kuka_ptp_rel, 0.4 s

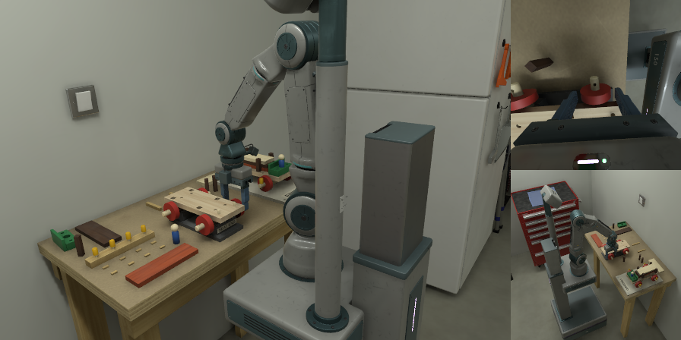R joints -17 -1 -23 139 0 42 -96, 349 -31 69, 0 0 -100, -100 0 0, 69. Torso joints 456. Base. Camera -415 743 575, 62 -71 -35, -76 -64 -5

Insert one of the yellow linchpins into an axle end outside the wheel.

PTP_REL {A1 -2.52, A2 -2.37, A3 3.99, A4 -7.35, A5 -0.70, A6 9.65, A7 6.87}
